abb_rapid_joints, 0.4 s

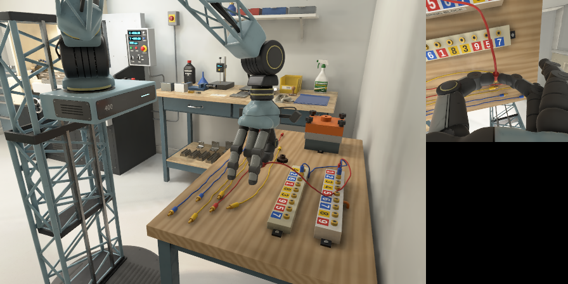R joints 47 53 60 117 109 -54 -19, 655 -57 1024, 6 -12 -99, -30 -95 10, 5, tips 0 -17 158, 30 94 176, 0 11 161, -30 95 176. Torso joints 649. Base. Camera 775 -762 1350, -32 88 -35, 94 34 0
MoveAbsJ [47.4,52.7,59.6,116.7,108.8,-53.9,-18.7], vmax, fine, tool0;
g_MoveTo 5.0;
Set_thumb [0.0,-17.5,157.7];
Set_index [30.3,94.4,176.1];
Set_middle [0.0,10.8,160.9];
Set_ring [-30.3,94.9,176.1];
Set_torso [649.1];
Set_base [0.0,0.0,0.0];

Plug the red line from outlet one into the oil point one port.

MoveAbsJ [40.2,48.1,55.1,120.6,96.9,-50.5,9.6], vmax, fine, tool0;
g_MoveTo 0.0;
Set_thumb [0.0,-0.5,146.7];
Set_index [30.3,94.4,175.8];
Set_middle [0.0,-15.2,141.9];
Set_ring [-30.3,93.9,176.1];
Set_base [-0.1,0.0,0.0];
